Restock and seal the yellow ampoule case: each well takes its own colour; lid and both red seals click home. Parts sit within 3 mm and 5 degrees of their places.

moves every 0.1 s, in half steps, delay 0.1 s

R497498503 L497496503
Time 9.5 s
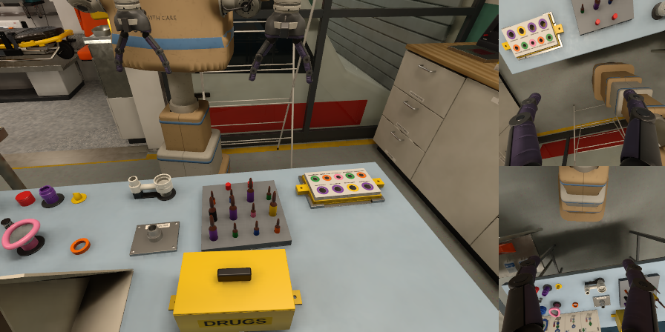C539 R424565438500600500600500491126t500426646i500574647e371482453 L522562414500600500400500509126t500575646i500426647e543479463

R497492503e503504494 L497492503e493490498
R497480503e502502487 L497480503e484466504
R497464503e502494482 L498464504e479444506
R497450503e503484483 L498448504e476432509
R498446504e506476489 L497442503e477432508
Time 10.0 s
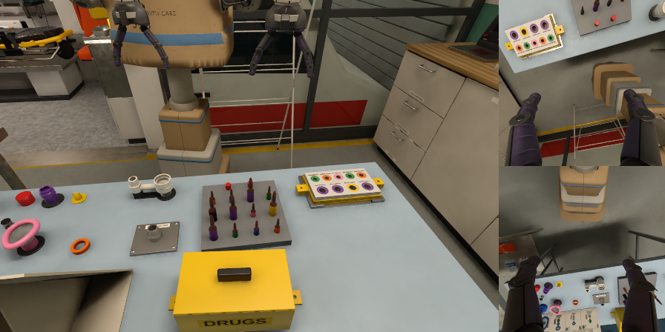C539 R423558438500600500600500491126t500426646i500574647e371480450 L521555414500600500400500509126t500575646i500426647e540469465

R498448504e506472492 L499444501e480438505
R500452503e506468495 L500450503e483444502
R499456501e503466497 L498456504e486448500
R497456503e503460500 L497456503e486448500
R497458503e501460499 L497458503e484450498
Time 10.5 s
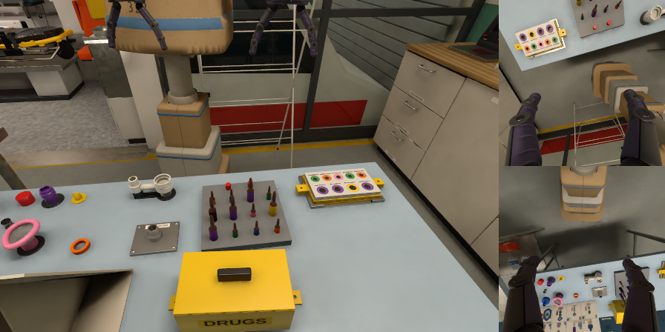C539 R424546438500600500600500491126t500426646i500574647e372471449 L522543414500600500400500509126t500575646i500426647e536454467

R497466503e502466496 L497466503e490454495
Re503478494 L497478503e496470493
R498494504
hold
hold
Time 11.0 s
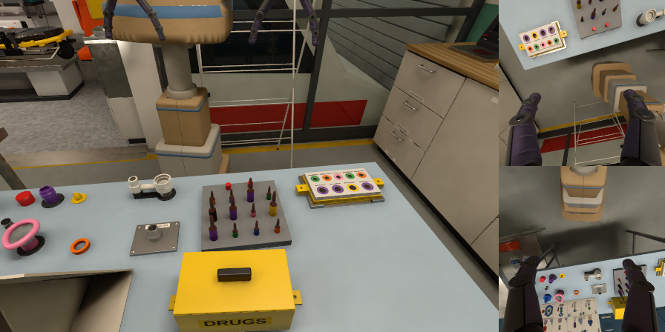C539 R424542438500600500600500491126t500426646i500574647e372466448 L522539413500600500400500509126t500575646i500426647e535447466

hold
hold
B503502500
B508505499
B516510498
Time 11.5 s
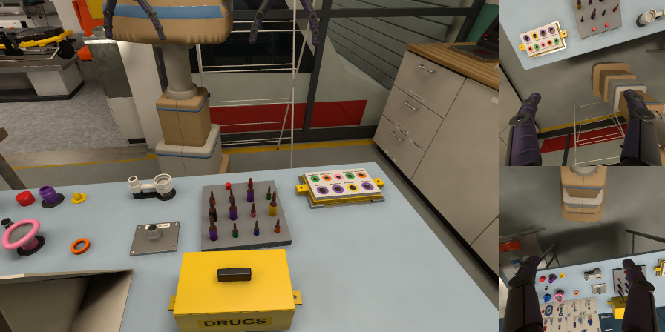C539 R424542437500600500600500491126t500426646i500574647e372466447 L522538413500600500400500509126t500575646i500426647e535447465

B523515497
B529519496
B535522495
B539524494
B543527494
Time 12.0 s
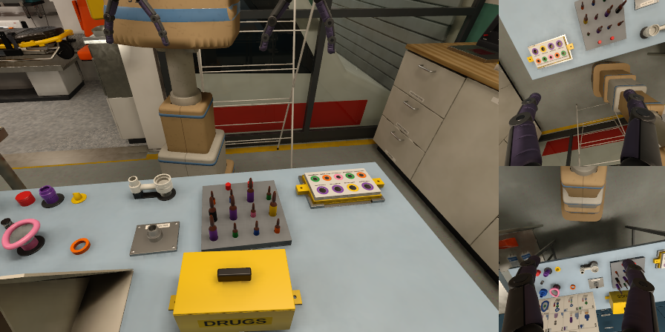C539 R432542420500600500599500489126t500426646i500574647e380466431 L529539394500600500401500511126t500575646i500426647e543448447

B544528494
B545529494
B543528494
B540526495
B537523495
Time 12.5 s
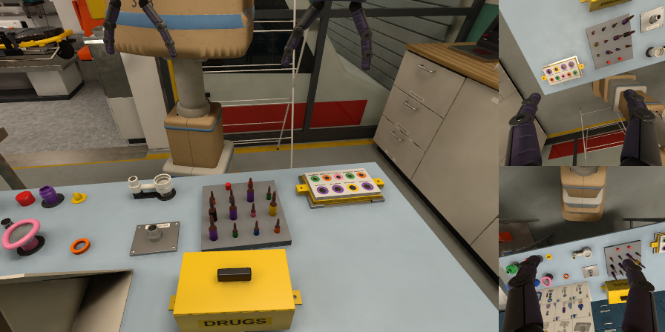C539 R442542396500600500599501487126t500426646i500574647e390466409 L539539368500600500401500513126t500575646i500426647e554447421

B533521495
B527517496
B520513498
B513508499
hold
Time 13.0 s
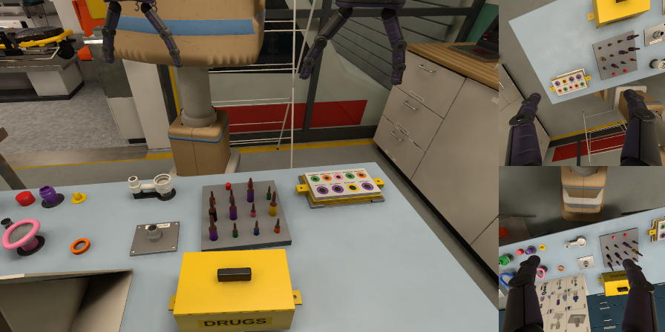C539 R447542383500600500599501486126t500426646i500574647e395466396 L544539354500600500401500514126t500575646i500426647e560447407

hold
hold
R491498503 L499500501500484500500t500488500i500512500e506512486 B500500500
R484500501e489492503 L500504497500468500500e516520482
R470500503e473484506 L497504497500462500500t500490499i500511499e519524482
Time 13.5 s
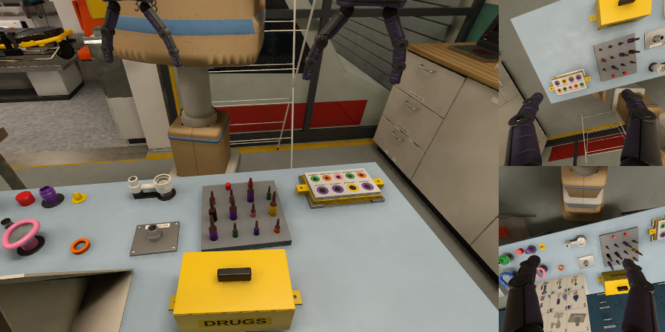C539 R446542383500600500599500486126t500426646i500574647e394466396 L544539354500600500400500503112t500565647i500436647e561449405

R457498507e460480510 L496502501500462500500t500493499i500510499e517524484
R444496514e450476514 L493500504500462500500t500494500i500512500e516524485
R437496515e444470520 L493500504500460500500t500494500i500512500e515524483
R433498514e444468525 L494502503500462500500t500494500i500513500e509518486
R432498512e443478524 L499502501500462500500t500493500i500512500
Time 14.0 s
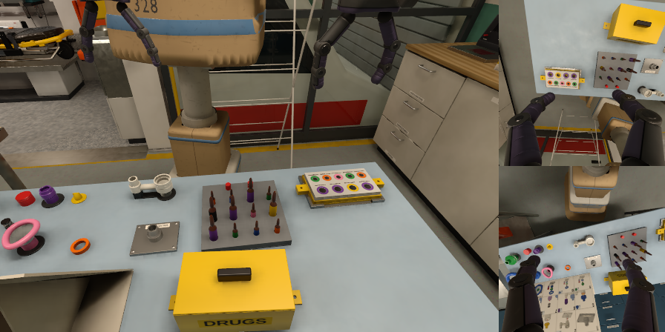C539 R432542385500600500599500486126t500426646i500574647e381459400 L543540353500600500405500469085t500554646i500453646e566455403

R433498514e442490517 L499502501499462499500t500492500i500512500
R436498514 L496502501499460499500t500492500i500512500
R443498513 L494502503500462500500t500492500i500512500
R452498510 L494502503500462500500t500492500i500512500
R463498507 L497502503500460500500t500490500i500512500
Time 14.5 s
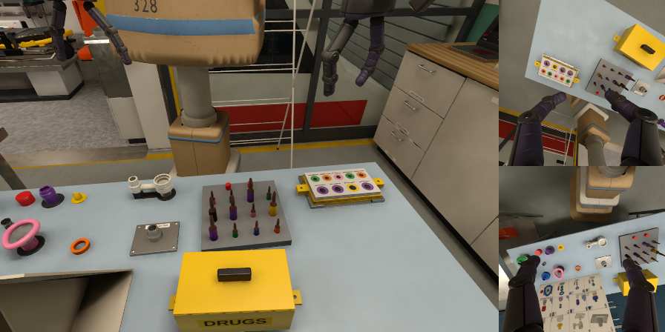C539 R418542387500600500599500486126t500426646i500574647e369458403 L542541353500600500419500441057t500543646i500469647e567456402

R476498506 L497502503500464500500t500488500i500510500
R487498504 L497500503500476500500t500488500i500505500
Lt500488500i500503500
Lt500494500
R498498504 Lt500492497i500515495
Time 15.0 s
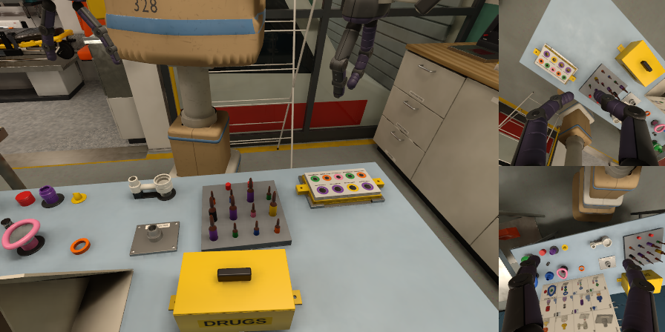C539 R414542388500600500599500486126t500426646i500574647e364458405 L542542353500600500434500425027t500524646i500480647e567457401

Lt500496500i500501500
Lt500493498i500509497
L497494503t500485495i500518492
R497496506 L496494504t500500501i500494502
L497494506i500488504
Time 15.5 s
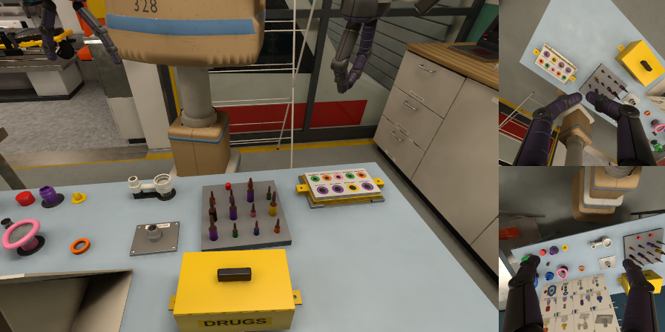C539 R414542388500600500599500486126t500426646i500574647e364458405 L542542353500600500433500425000t500512643i500495642e567456401

hold
Lt500503501
hold
hold
L503496503500496500500
L514494503497490500500
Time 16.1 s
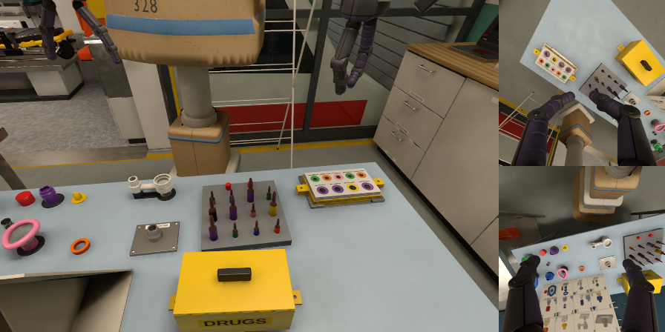C539 R414542388500600500599500486126t500426646i500574647e364458405 L542542353500600500434500425021t500519646i500481646e567456401

L530494502494480500500
L545494504494470500500
L558496509493462501500e527508529
L568500513491454503500e534508539
L574504518490446504500e540516545
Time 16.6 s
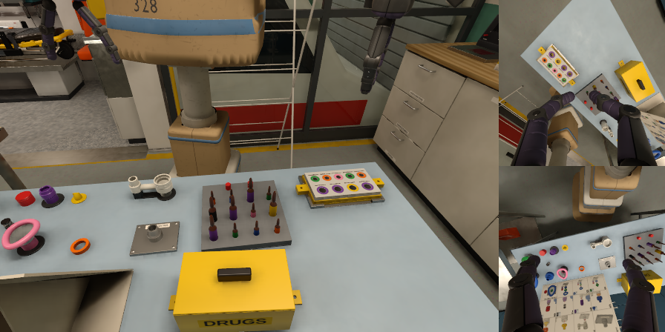C539 R414542388500600500599500486126t500426646i500574647e364458405 L555542354499600494458495409021t500519646i500481646e575459409

L577512523493438507500e545526548
L576524530494434508500e547536549
L570538536495432513500e550546549
L557554540498428516500e550558547
L538566541502430520500e546568539
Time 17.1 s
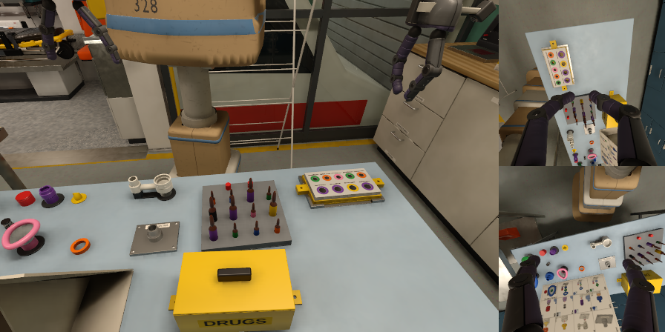C539 R414542388500600500599500486126t500426646i500574647e363458405 L574550361494599487517489402021t500519646i500481646e588470423

L517576539506434521500e540580528
L496580534508440523500e533584521
L474582528512448524500e527590508
L453576520512458524500e516586493
L437568512514468523500e510584482
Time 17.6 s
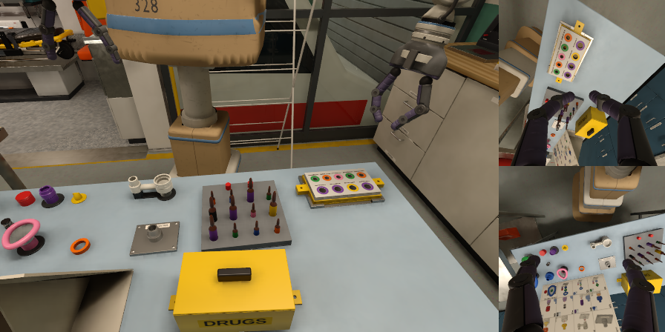C539 R414542388500600500599500486126t500426646i500574647e363458405 L571571368478597489563505423021t500519646i500481646e596491428

L428558505515478522500e504576469
L421548498516484517500
L417540493515490513500
L418526489514494509500e485550443
L423520488513496505500e479530437
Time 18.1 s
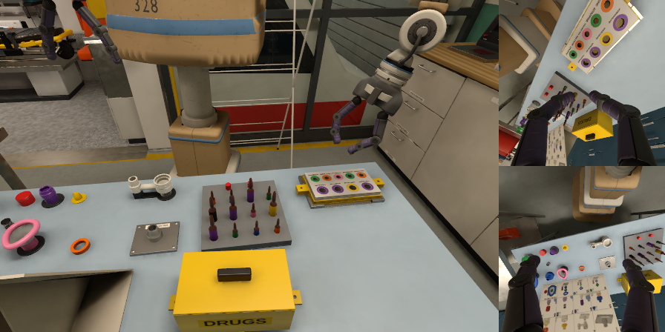C539 R414542388500600500599500486126t500426646i500574647e363458405 L551584367465594498571525434021t500519646i500481646e595507417

L434510485511500497500e474512431
L445504483509502492500e471498431
L457498483507502487500e469488438
L471492484503500483500e471478440
L484488483502500482500e470474445
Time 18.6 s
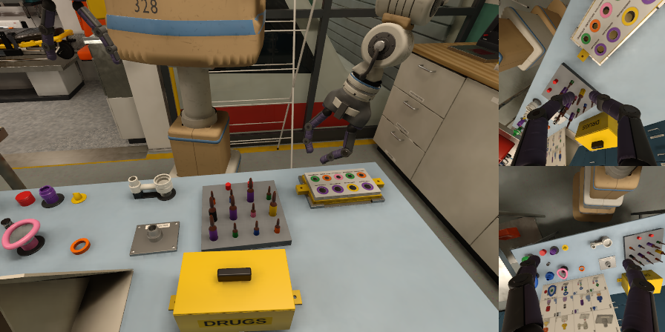C539 R414542388500600500599500486126t500426646i500574647e363458405 L539585362472596505573524436021t500519646i500481646e588506401

Re502500496 L495484480501500480500e469466452
L502480479499498479500e471460458
L509478480496496479500e471460467
L513478482495496480500e475464474
L515478483495496480500e478466477
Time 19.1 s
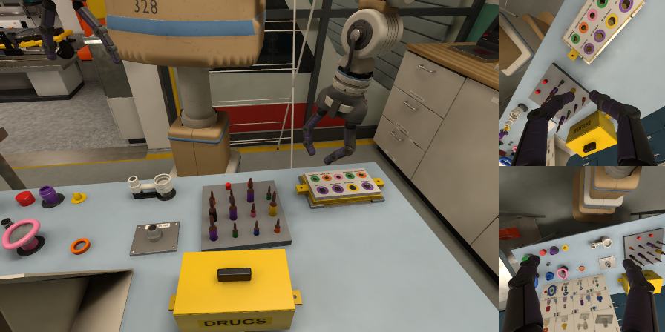C539 R414542388500600500599500486126t500426646i500574647e363458405 L540581357490599503578510438021t500519646i500481646e581497392

L515480486495496483500e479472481
L513482490496498487500e486476488
L510486493497498491500e489484491
L506490497e490490493
hold
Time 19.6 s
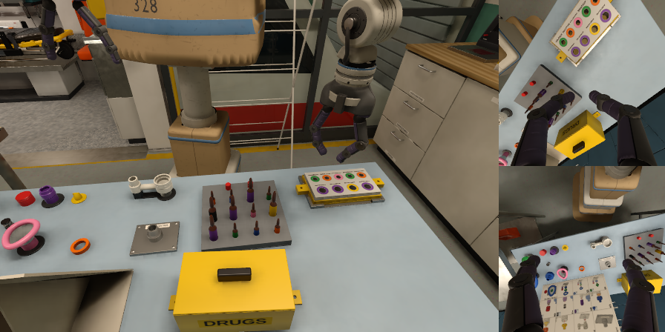C539 R414542388500600500599500486126t500426646i500574647e363458405 L544578353499600500580501440021t500519646i500481646e578492390

L497496503499500499500
hold
hold
L473514492e474494475
L448530480e452496455
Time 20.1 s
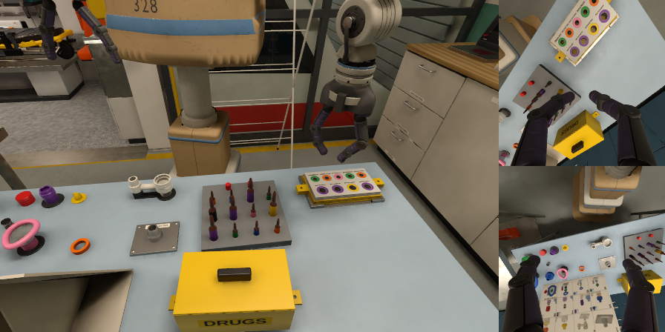C539 R414542388500600500599500486126t500426646i500574647e363458405 L544578353500600500580500440021t500519646i500481646e578491390

L430542470
L420548465
L418548465
L419548467
L431538474
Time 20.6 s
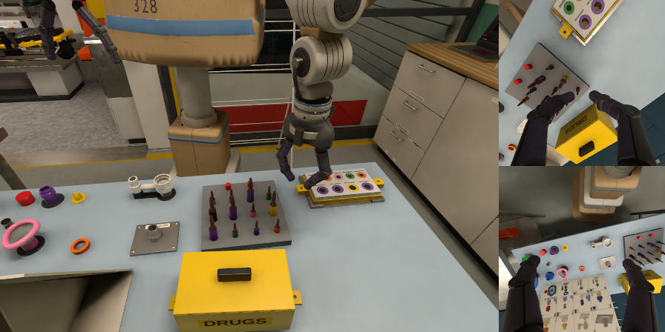C539 R414542388500600500599500486126t500426646i500574647e364458405 L523592343500600500580500440021t500519646i500481646e559496374

L448528480
L472514491
hold
hold
L500496503500500500500
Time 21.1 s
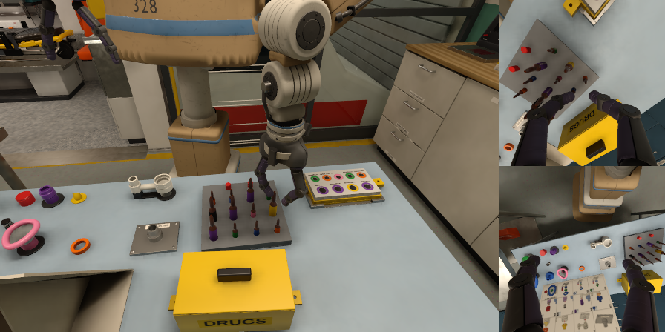C539 R414542388500600500599500486126t500426646i500574647e364458405 L517596340500600500580500440021t500519646i500481646e552499371

hold
hold
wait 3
L501496501
hold
L500498503
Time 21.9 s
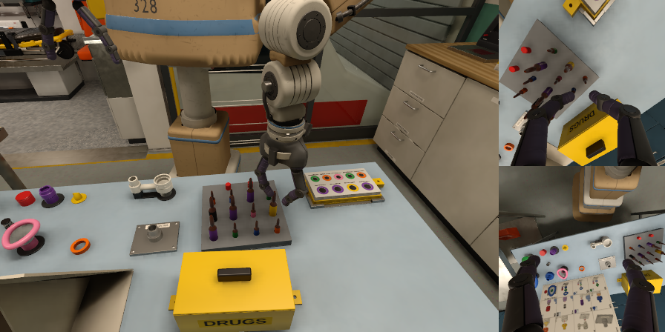C539 R414542388500600500599500486126t500426646i500574647e364458405 L517596340500600500580500440021t500519646i500481646e552499371

hold
hold
L503524497
L507556493
L506580495
L503580497
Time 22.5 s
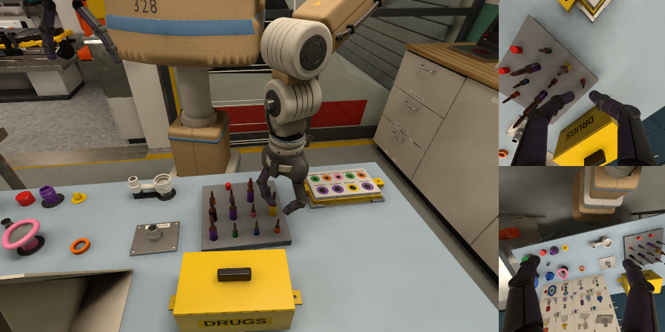C539 R414542388500600500599500486126t500426646i500574647e364458405 L518606339500600501580500439021t500519646i500481646e550506370

L501570501
L500554503
L498528504
hold
hold
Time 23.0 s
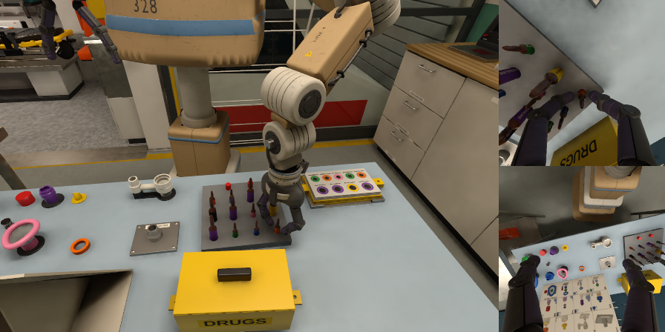C539 R414542388500600500599500486126t500426646i500574647e364458405 L518618339500600500580500439021t500519646i500481646e547514369

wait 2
L499498501t500495500i500504500
hold
L499498501t500495500i500504500
Lt500495500i500504500
Lt500495500i500504500
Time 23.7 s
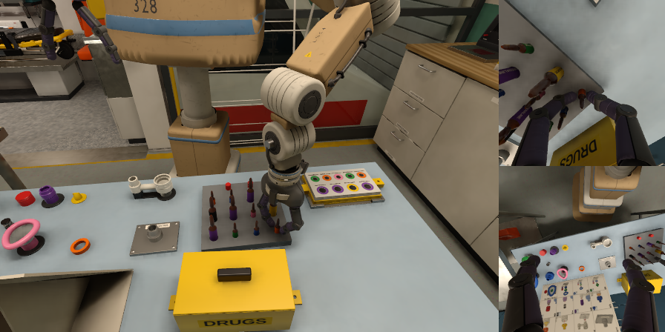C539 R414542388500600500599500486126t500426646i500574647e364458405 L518618338500600500580500440012t500514646i500485646e547514369

Lt500495500i500505500
Lt500497499i500505498
L500494503t500494497i500512495
L500472503t500490495i500516492
L501444504
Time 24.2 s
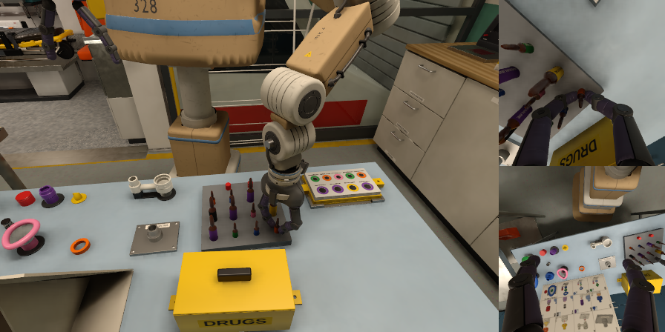C539 R414542388500600500599500486126t500426646i500574647e364458405 L518618338500600500580500439007t500511646i500487646e547513369

L511418512t500489495i500516493
L528410523
L555434544
L580470562e582474543
L593496572
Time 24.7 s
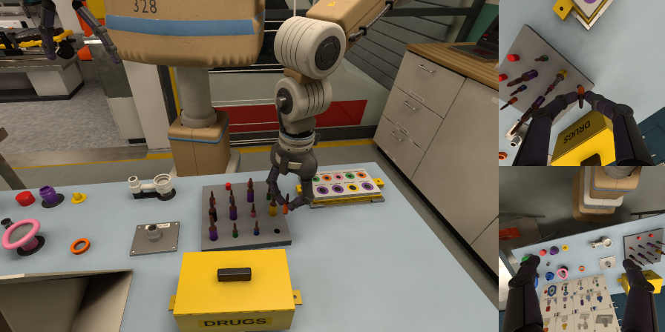C539 R414542388500600500599500486126t500426646i500574647e363458405 L526601344500600499580500440006t500511646i500488646e563502376

L594502573t500491496i500513495
L594506573t500494498i500509497
L591506570t500495498i500507498
L591504570
L593504572t500495498
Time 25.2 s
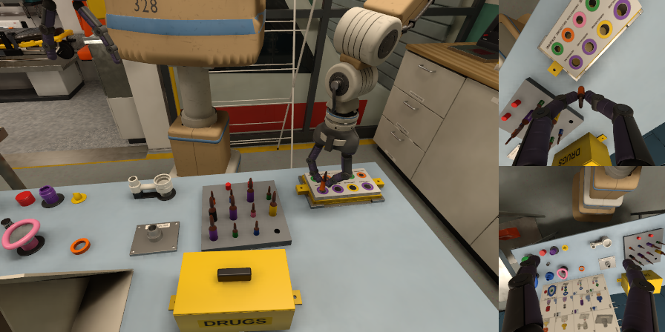C539 R414542388500600500599500486126t500426646i500574647e363458405 L551602363500600500580500439008t500511646i500487647e585503396

L593504572
L593506572
R497498503 L593508572500500500500
L584512566
L559524548
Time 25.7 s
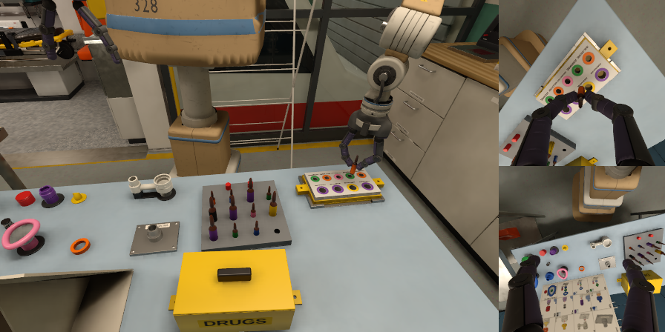C539 R414542388500600500599500486126t500426646i500574647e363458405 L575605381499600500580501440008t500511646i500487647e596506424

L530534526
L512526510
Li500509497
Lt500494497i500510496
hold
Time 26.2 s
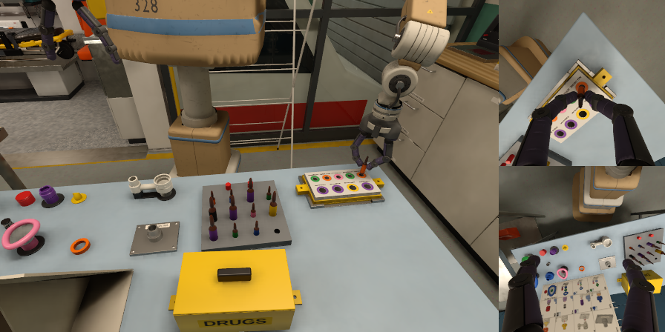C539 R414542388500600500599500486126t500426646i500574647e363458405 L581611386500600500580501439007t500511646i500487647e597507426

hold
L499498501t500494498
L497500500
L497504500
L497508503
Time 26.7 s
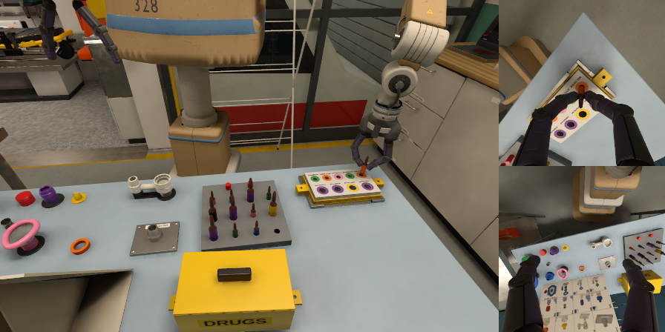C539 R414542388500600500599500486126t500426646i500574647e363458405 L581611386500600500580500439007t500511646i500487646e597507425

L498508504
L498508504
L499508501
L499508501
L499508501
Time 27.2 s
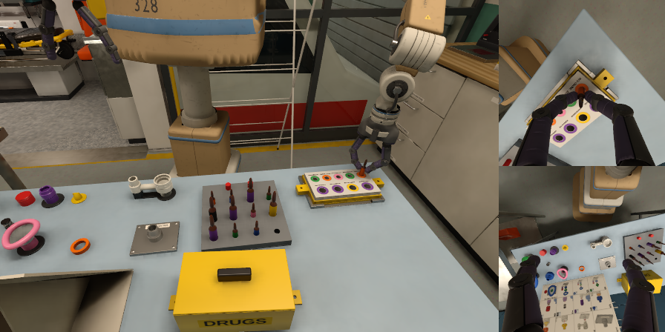C539 R414542388500600500599500486126t500426646i500574647e363458405 L581614386500600500580500439007t500511646i500487646e596507423

L497508503
L497508503
L499506501
L500502503
hold
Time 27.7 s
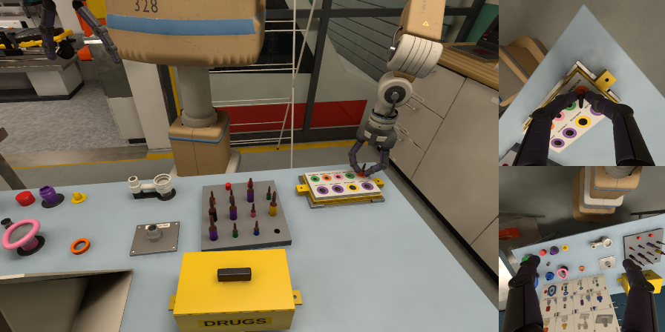C539 R414542388500600500599500486126t500426646i500574647e363458405 L581617386500600500580500439007t500511646i500487646e596508421

L497498503
hold
Lt500495498i500507498
L499494501t500498499i500502499
Lt500501500i500499500
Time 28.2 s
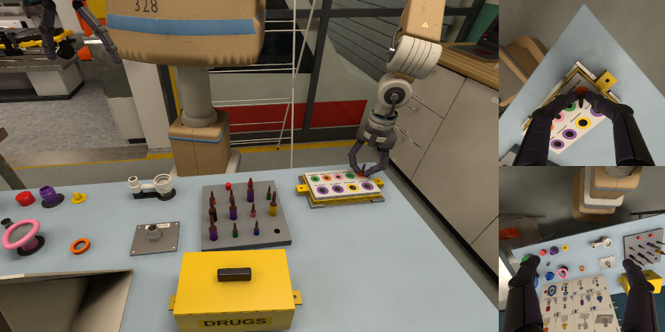C539 R414542388500600500599500486126t500426646i500574647e363458405 L581617386500600500580500439008t500511646i500487647e596508421

L499492501t500503500i500497500
L496490501t500505500i500495500
L480478497t500507500i500494500
L459466492t500505500i500497500
L433470481
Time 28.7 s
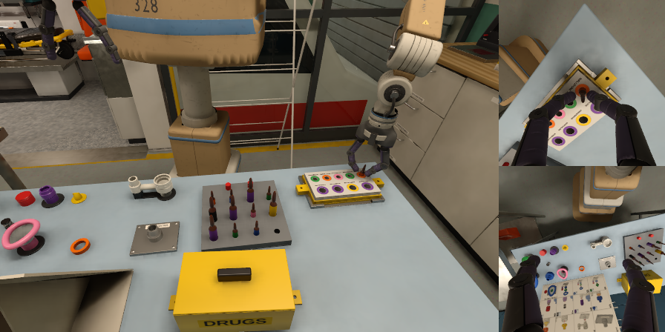C539 R414542388500600500599500486126t500426646i500574647e363458405 L579614385500600500580500439020t500518646i500481647e596507421

L410480475e478504439
L402490472
L399494472
L399494472
L396494472
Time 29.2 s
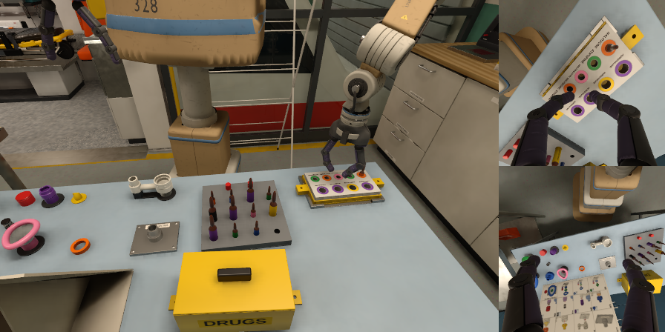C539 R414542388500600500599500486126t500426646i500574647e363458405 L556611377500600500580500439022t500520646i500481647e588509402

L397496473
L396498472
L399500472
L399502472
L403508473e411510435
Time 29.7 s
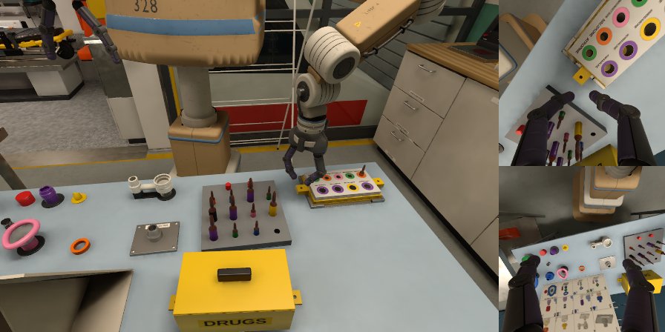C539 R414542388500600500599501486126t500426646i500574647e363458405 L530611369500600500580500439022t500520646i500481647e570512382

L413514475e418512448
L442524483
L472532494
L493522501
hold
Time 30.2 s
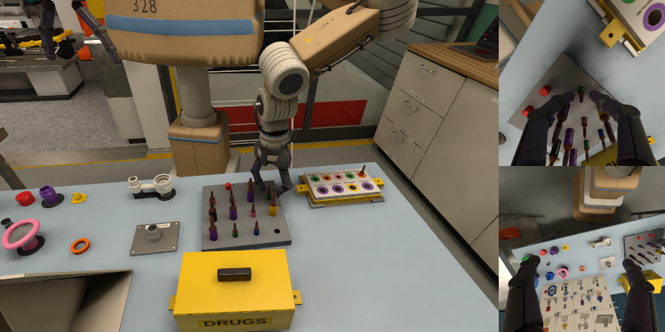C539 R414542388500600500599500486126t500426646i500574647e363458405 L514617364500600501580500440022t500520646i500481647e557517374

hold
L500498503
Lt500495500i500505500
L500498503
L501498504t500495500i500505500
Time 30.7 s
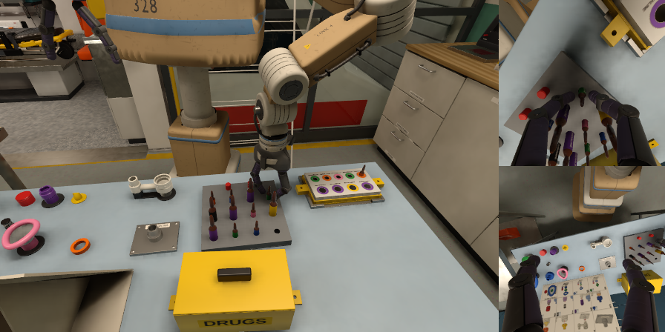C539 R414542388500600500599500486126t500426646i500574647e363458405 L514618364500600500580500439015t500516646i500484647e557517374

L501500504t500495500i500506500
Lt500495500i500505500
Lt500499500i500501500
Lt500496498i500507497
Lt500492496i500513494
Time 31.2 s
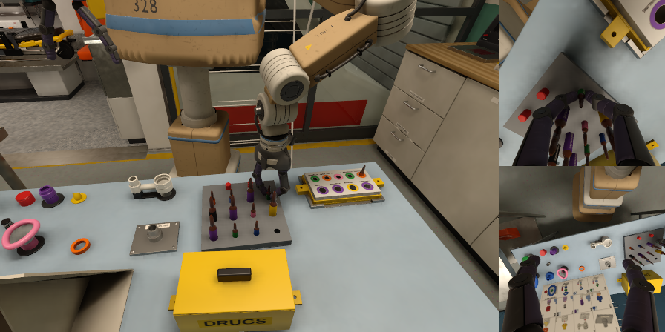C539 R414542388500600500599500486126t500426646i500574647e363458405 L515618364500600500580500439009t500513646i500487647e557517375

L499494501t500489495i500517492
L500472503
L503448503
L515428508
L532420514
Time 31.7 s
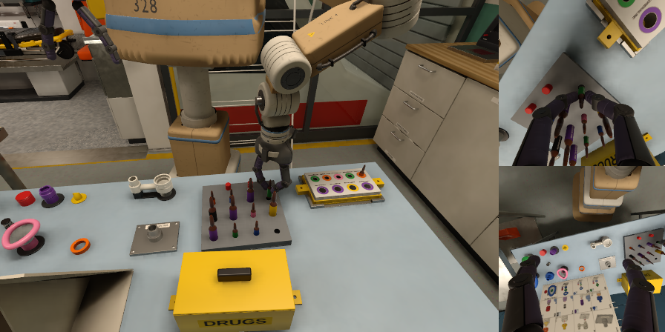C539 R414542388500600500599500486126t500426646i500574647e363458405 L516610365500600500580500439007t500512646i500488646e561512375

L560436523
L584464531
L601488537
L604500537
L602506538
